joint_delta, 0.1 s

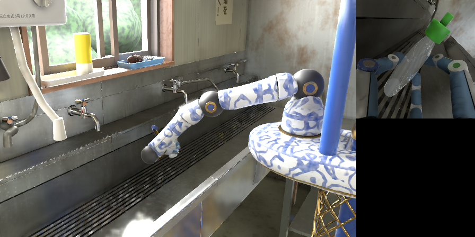R joints -26 98 1 41 103 -95 47, 623 4 140, 21 -97 -10, -97 -22 7, 38, tips 0 -31 147, 19 13 145, -22 14 145. Torso joints 531. Camera -205 1181 716, 54 -78 -31, -82 -57 0

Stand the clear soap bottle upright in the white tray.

R500513499482501499495485t500515495i497489497m505488496 T526
